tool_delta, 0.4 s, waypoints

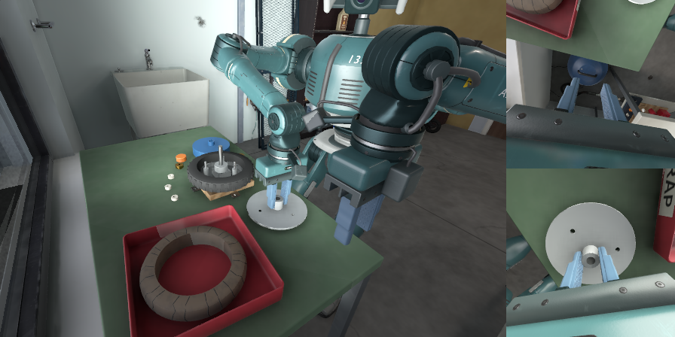R 72 378 480, -1 100 0, -88 -1 -48, 26. L 146 239 250, 1 100 0, 82 -1 57, 36. Base. Camera 412, 2 52 86, 100 -3 0

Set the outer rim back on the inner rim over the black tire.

R460516428500499497494 L500500500 B500500500
